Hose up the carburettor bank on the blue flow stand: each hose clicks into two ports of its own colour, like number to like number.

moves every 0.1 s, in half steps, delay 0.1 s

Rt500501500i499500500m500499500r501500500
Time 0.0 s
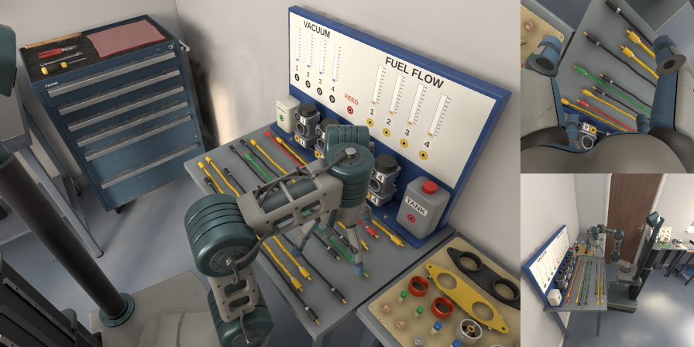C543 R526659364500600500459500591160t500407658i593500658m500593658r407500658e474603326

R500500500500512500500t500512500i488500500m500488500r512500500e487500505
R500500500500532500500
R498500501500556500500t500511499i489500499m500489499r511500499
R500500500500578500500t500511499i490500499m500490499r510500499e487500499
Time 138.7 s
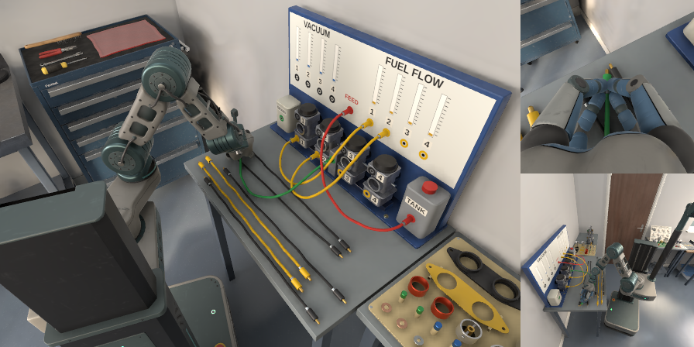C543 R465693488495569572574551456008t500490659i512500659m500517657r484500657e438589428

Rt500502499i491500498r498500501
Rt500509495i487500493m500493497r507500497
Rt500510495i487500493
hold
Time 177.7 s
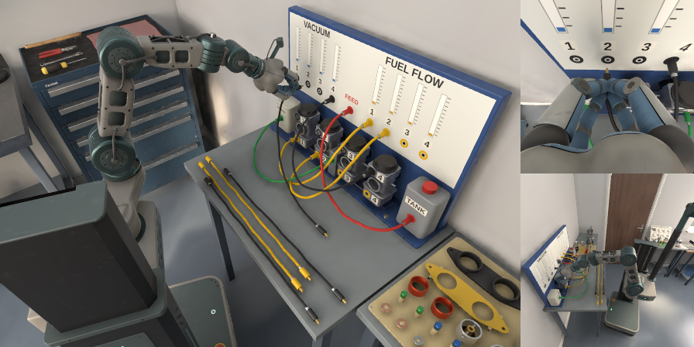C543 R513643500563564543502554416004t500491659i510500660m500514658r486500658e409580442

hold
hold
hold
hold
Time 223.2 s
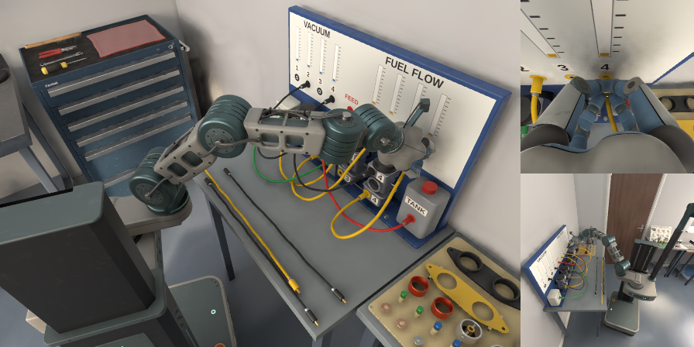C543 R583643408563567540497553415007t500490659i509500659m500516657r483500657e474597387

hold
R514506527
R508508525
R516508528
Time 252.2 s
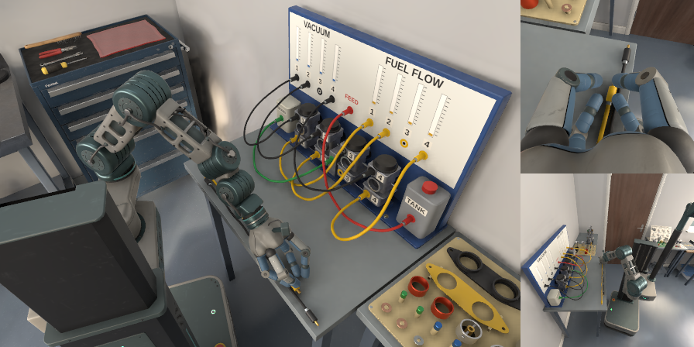C543 R505689356551569449415551485028t500477658i523500657m500524657r476500657e426595414

R521500513e514506507
R521500513
R518500512
R498502512
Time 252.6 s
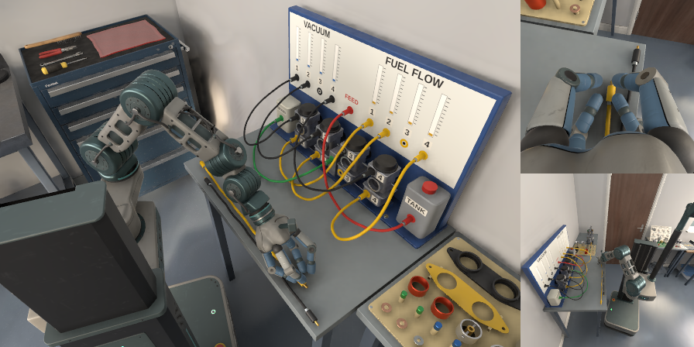C543 R509689359551570449415550485028t500477658i523500657m500524657r476500657e429596415

R481504512
R480514509
R491524504
R496522502
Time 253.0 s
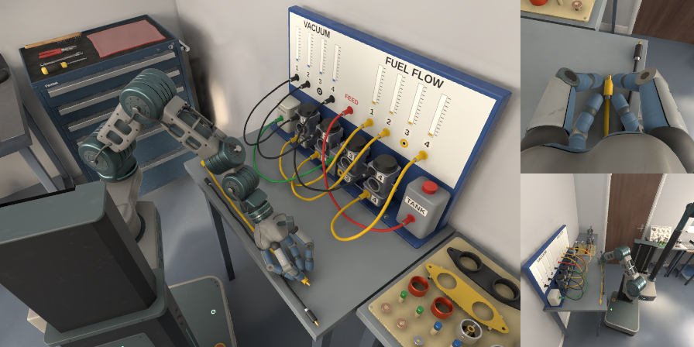C543 R507691361551570449415551485028t500477658i523500657m500524657r476500657e429596416

Rm500501501r499500501
Rt500506499i495500500m500498501r502500501
hold
Rt500506500i495500500m500499502r501500502
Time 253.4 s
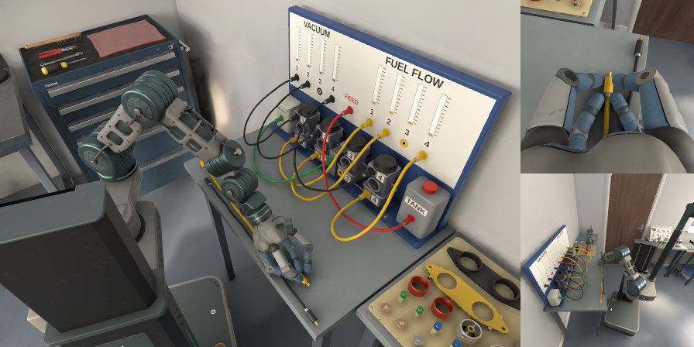C543 R507692361551569449415551485022t500478658i523500657m500520656r480500656e429596416

Rt500505500i495500500m500498502r501500502
Rt500505500i495500500m500498501r502500501
Rt500505500i495500500m500497501r503500501
Rt500505500i495500500m500496500r504500500
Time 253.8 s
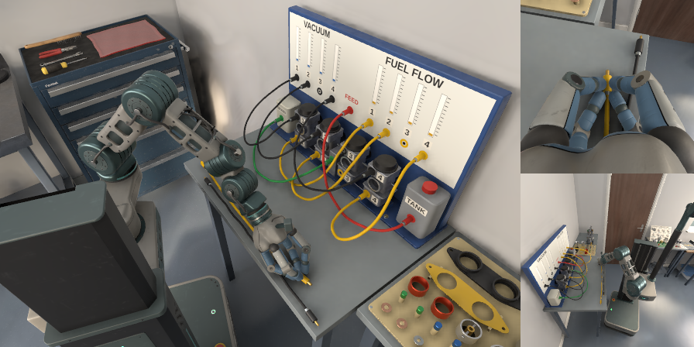C543 R507693362551569449415551485012t500486657i516500657m500516657r483500657e429596416

Rt500505500i495500500m500501500r499500500
Rt500505500i495500500m500501500r499500500
R501506497t500506500i494500500
Rt500507499i493500499
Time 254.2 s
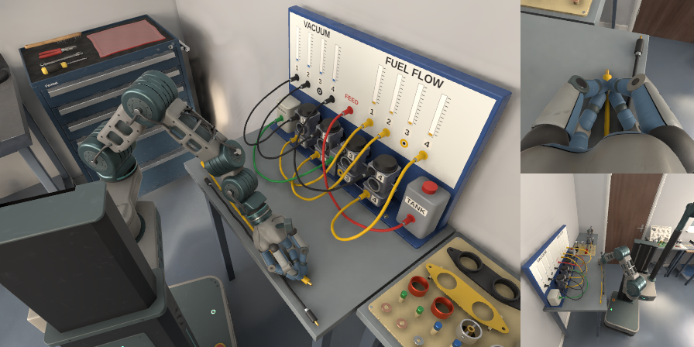C543 R507693362551569449415551485007t500490658i512500658m500516657r484500657e429596416

Rt500503498i492500498
Rt500502498i490500498
Rt500508496i489500495m500495498r505500498
Rt500511495i487500492m500492496r507500496
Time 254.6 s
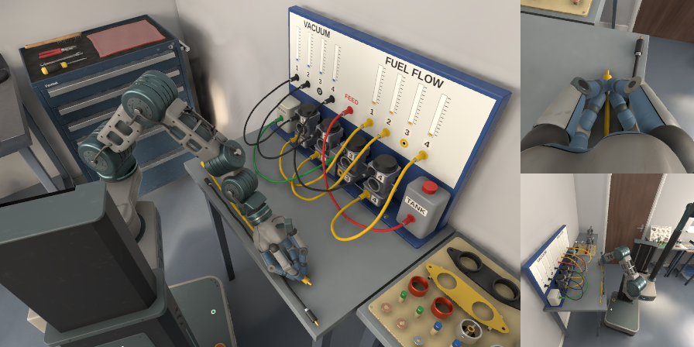C543 R507693362551569449415551485007t500491659i511500660m500516657r484500657e429596416

hold
Rr507500497
hold
Ri487500494
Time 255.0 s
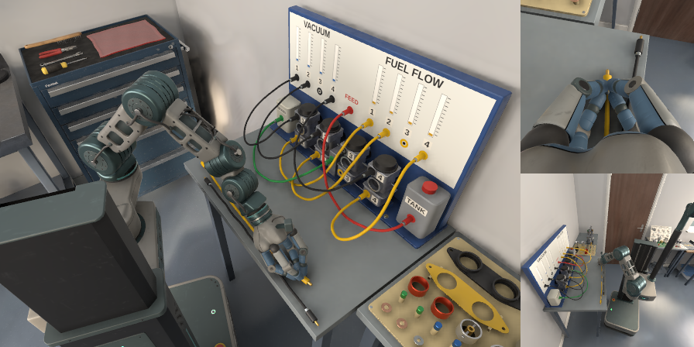C543 R507693362551569449415551485005t500492659i511500659m500515657r484500657e429596416

hold
hold
R500474500
R500442500
R501414502500498500500
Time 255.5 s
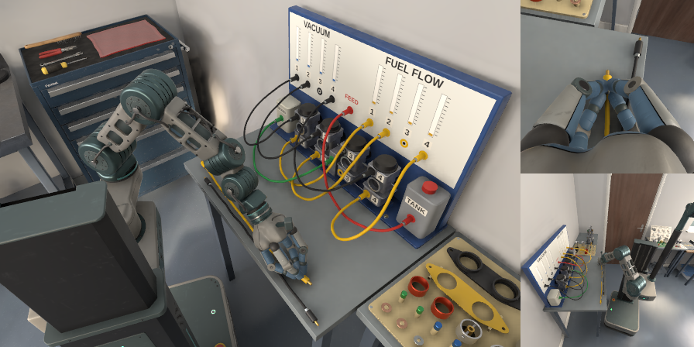C543 R507689362551569449415551485005t500492659i511500660m500516657r484500657e428595416

R502404510501496502500
R508398529504490505500
R514400548505484507500
R521406560504476509500
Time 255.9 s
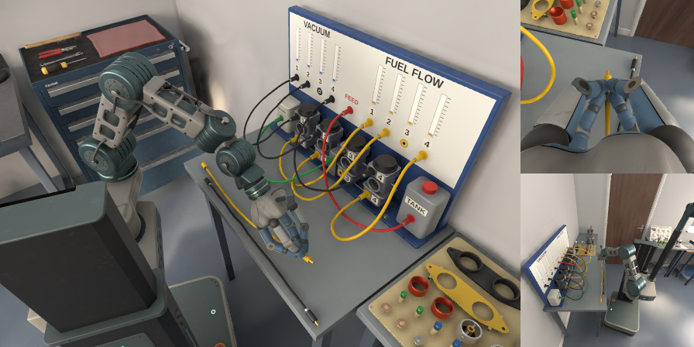C543 R508669366552571453415549481005t500492659i511500660m500516657r484500657e419587420

R531414567507468510500
R546422567507458512500
R562434565509448511500
R575450559510442509500
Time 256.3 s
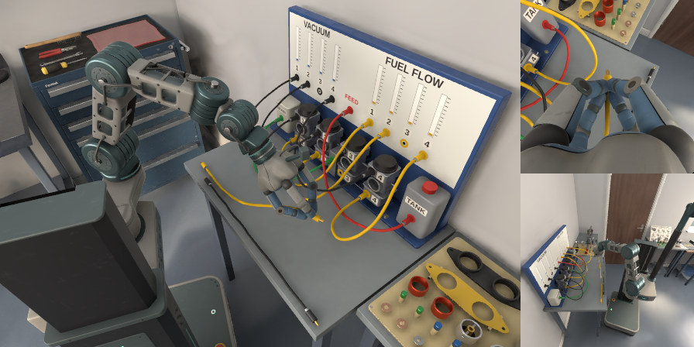C543 R515651381556577470419544461005t500492659i511500660m500516657r484500657e413582423

R582460550508438503500
R583464547507436497500
R583466547508436492500
R583470547506438489500
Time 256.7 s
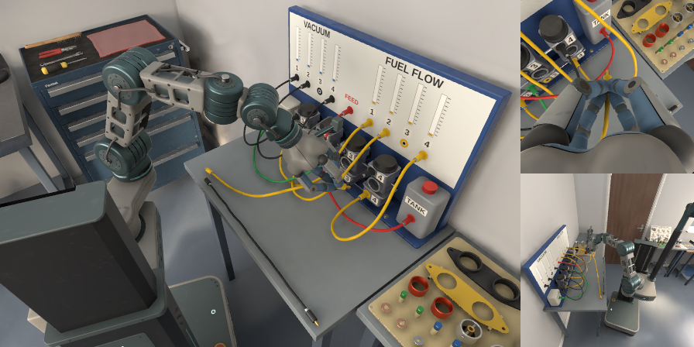C543 R532643393561579500442545432005t500492659i511500660m500516657r484500657e423583418

R586476548506438484500
R592488554507442480500e593544437
R597504554506450478500e595552447
R593520556506460478500e592556456
